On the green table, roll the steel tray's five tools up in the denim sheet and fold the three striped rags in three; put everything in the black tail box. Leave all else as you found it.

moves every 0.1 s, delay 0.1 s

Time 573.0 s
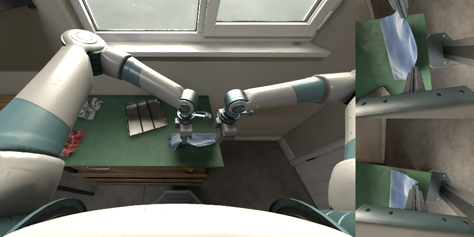C552 R550643322500600491500491400001e630549316 L506642321500600491500491400002e430539342 E500552

R499534481499500500500 L499535480499500500500
R499535483502500500500 L499535483502500500500
R499536487505500500500 L499537486505500500500
R499536491507500500500 L499537490507500500500
R499534496509500500500 L499535495509500500500
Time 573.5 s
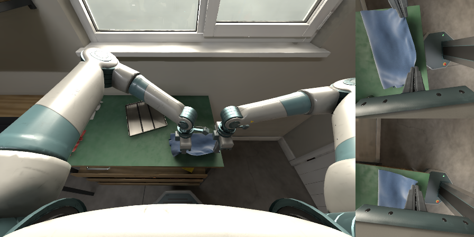C552 R550659315501600493500493400001e628561316 L506659313500600493500493400002e435554342 E500552

R499530499511500500500 L499531499511500500500e516520499
R499523501511500500500 L499524501511500499500e514514499
R499517501510500500500 L499518501510500499500e512511499
R499509501 L499510501e506508499
hold
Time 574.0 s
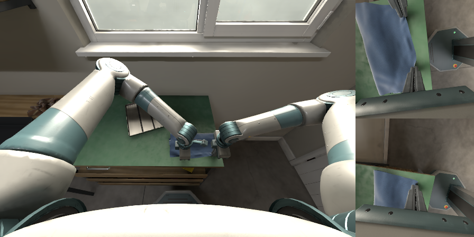C552 R550669316500600506500506400001e628569315 L506668314500600505500505400002e439559342 E500552

hold
hold
hold
R499500499500500500510 L500499499500500500510
hold
hold
